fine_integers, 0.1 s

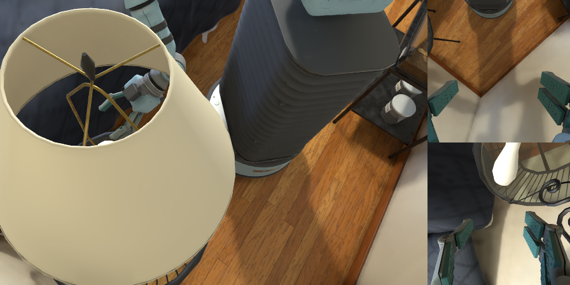R 181 -605 696, 24 -75 -62, 95 31 0, 82. L 537 85 1006, 0 0 -100, 0 100 0, 120. Camera 603 -534 1534, -35 21 -91, 20 97 15
18116,-60470,69577,13650,18868,-6650,8229,53662,8544,100604,27,-31384,-10,12000

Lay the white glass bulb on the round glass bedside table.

done
